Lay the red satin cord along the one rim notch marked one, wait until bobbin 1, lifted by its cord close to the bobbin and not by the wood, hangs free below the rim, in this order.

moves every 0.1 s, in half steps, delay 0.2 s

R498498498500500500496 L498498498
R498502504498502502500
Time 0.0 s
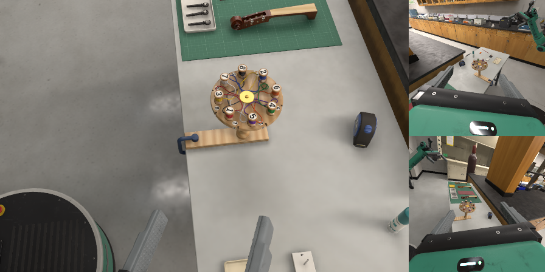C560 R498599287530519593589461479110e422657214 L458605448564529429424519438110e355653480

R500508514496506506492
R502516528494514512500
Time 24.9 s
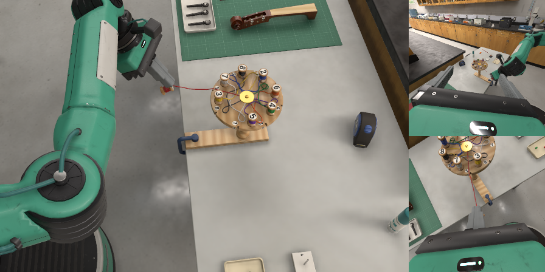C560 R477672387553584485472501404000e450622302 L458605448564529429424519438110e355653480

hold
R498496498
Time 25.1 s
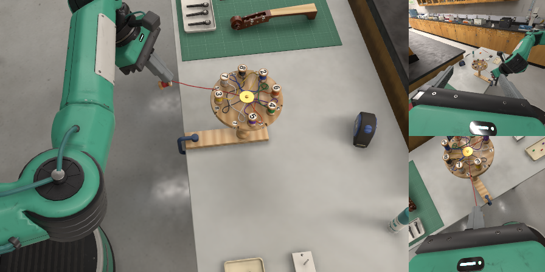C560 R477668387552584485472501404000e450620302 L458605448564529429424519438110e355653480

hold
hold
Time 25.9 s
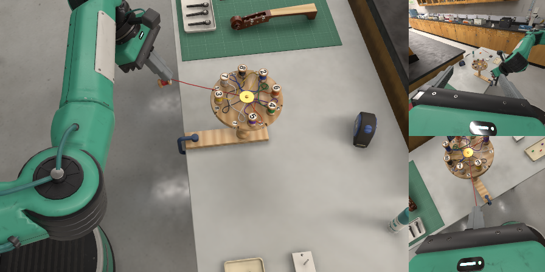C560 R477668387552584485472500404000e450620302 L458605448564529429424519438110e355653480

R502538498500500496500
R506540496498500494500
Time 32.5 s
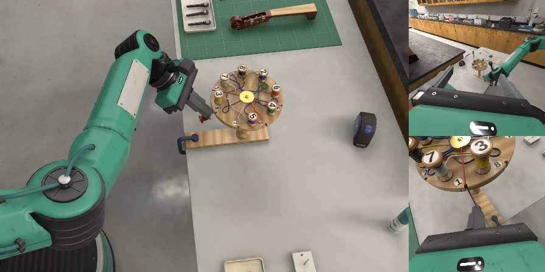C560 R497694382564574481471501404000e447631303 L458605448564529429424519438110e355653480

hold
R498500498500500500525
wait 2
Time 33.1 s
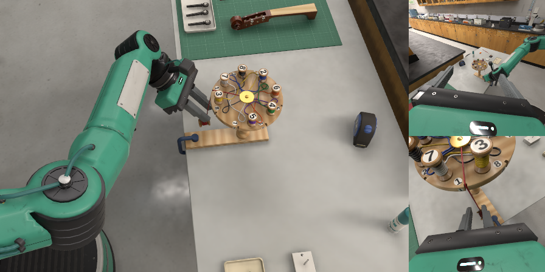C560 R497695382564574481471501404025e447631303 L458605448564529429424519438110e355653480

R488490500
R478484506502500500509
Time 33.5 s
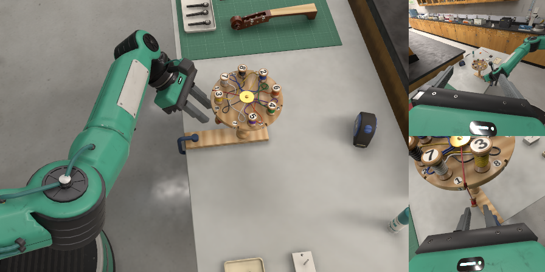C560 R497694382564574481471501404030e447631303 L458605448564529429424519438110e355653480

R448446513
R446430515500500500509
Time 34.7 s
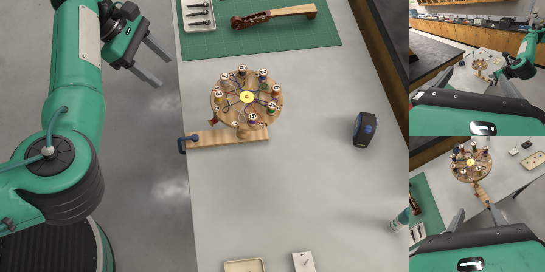C560 R475665388564574481471501404060e449615306 L459605448564529429424519438110e355653480

hold
hold
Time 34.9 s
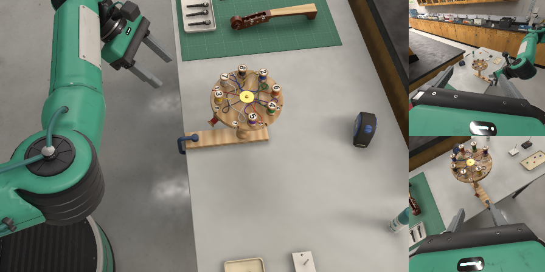C560 R475665388564574481471501404060e449615306 L458605448564529429424519438110e355653480

hold
hold
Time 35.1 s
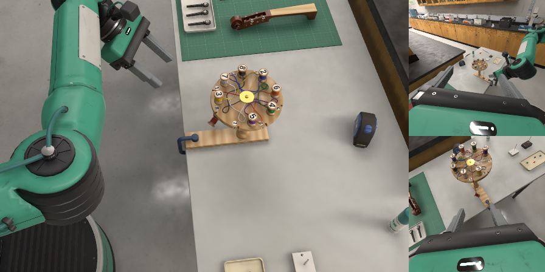C560 R475665388564574481471501404060e449615306 L458605448564529429424519438110e355653480

hold
hold
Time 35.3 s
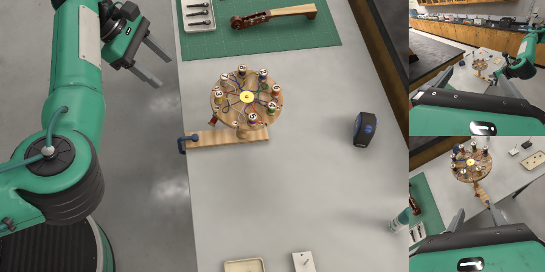C560 R475665388564574481471501404060e449615306 L458605448564529429424519438110e355653480

hold
hold
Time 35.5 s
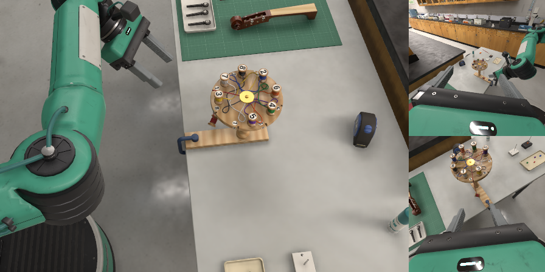C560 R475665388564574481471501404060e449615306 L458605448564529429424519438110e355653480

hold
hold
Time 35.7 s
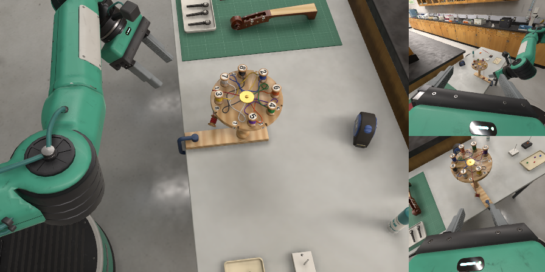C560 R475665388564574481471501404060e449615306 L458605448564529429424519438110e355653480

hold
hold
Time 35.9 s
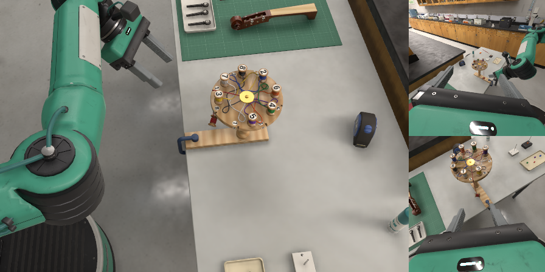C560 R475665388564574481471501404060e449615306 L458605448564529429424519438110e355653480

hold
hold
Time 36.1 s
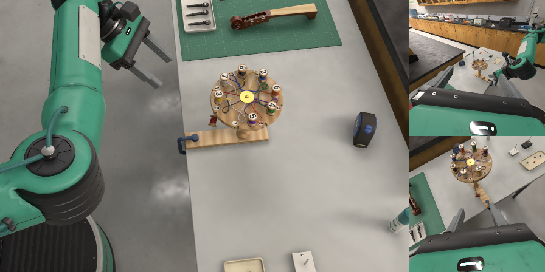C560 R475665388564574481471501404060e449615306 L458605448564529429424519438110e355653480

hold
hold
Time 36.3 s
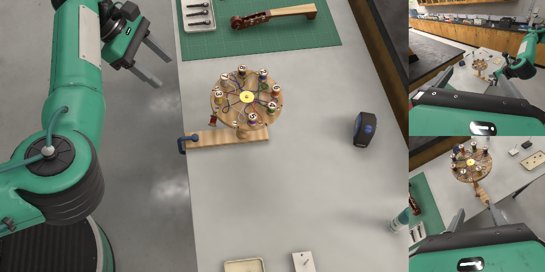C560 R475665388564574481471501404060e449615306 L458605448564529429424519438110e355653480

hold
hold
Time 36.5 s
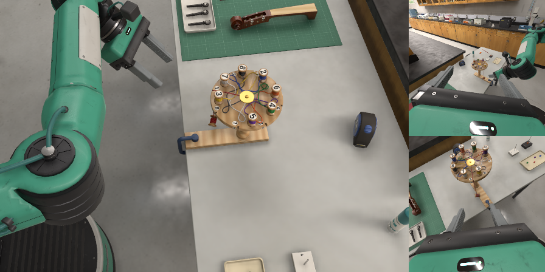C560 R475665388564574481471501404060e449615306 L458605448564529429424519438110e355653480

hold
hold
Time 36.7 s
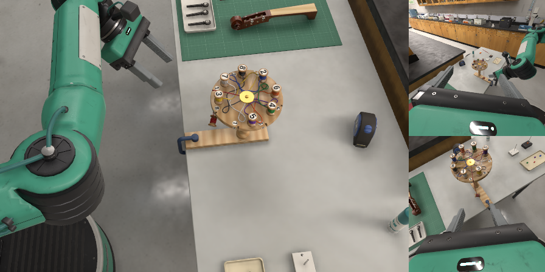C560 R475665388564574481471501404060e449615306 L458605448564529429424519438110e355653480

hold
hold
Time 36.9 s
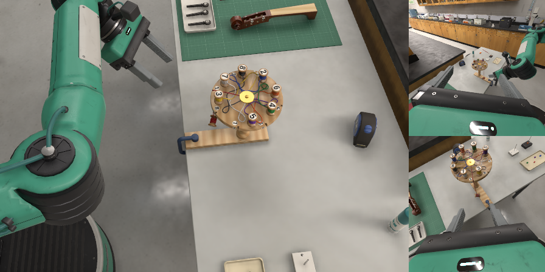C560 R475665388564574481471501404060e449615306 L458605448564529429424519438110e355653480

hold
hold
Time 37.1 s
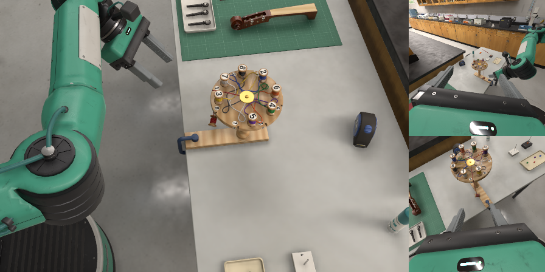C560 R475665388564574481471501404060e449615306 L458605448564529429424519438110e355653480

hold
hold
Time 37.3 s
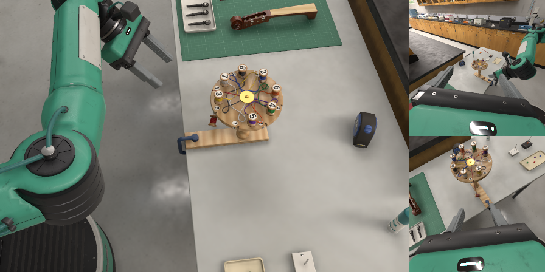C560 R475665388564574481471501404060e449615306 L458605448564529429424519438110e355653480

hold
hold
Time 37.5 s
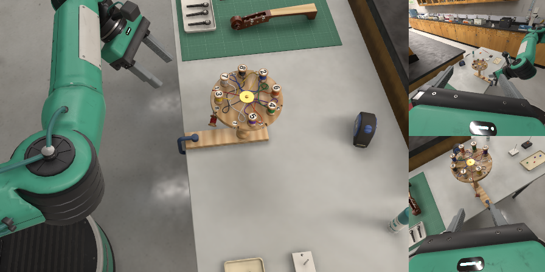C560 R475665388564574481471501404060e449615306 L458605448564529429424519438110e355653480

hold
hold
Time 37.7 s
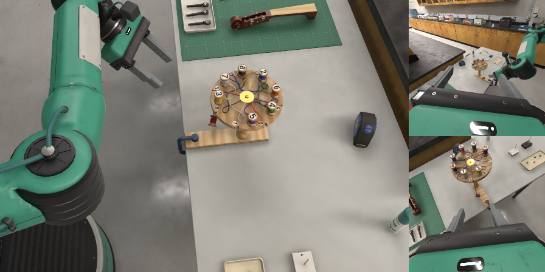C560 R475665388564574481471501404060e449615306 L458605448564529429424519438110e355653480

hold
hold
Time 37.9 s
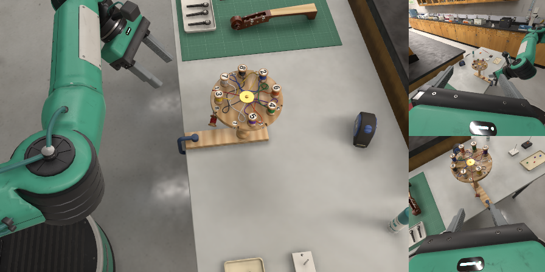C560 R475665388564574481471501404060e449615306 L458605448564529429424519438110e355653480

done
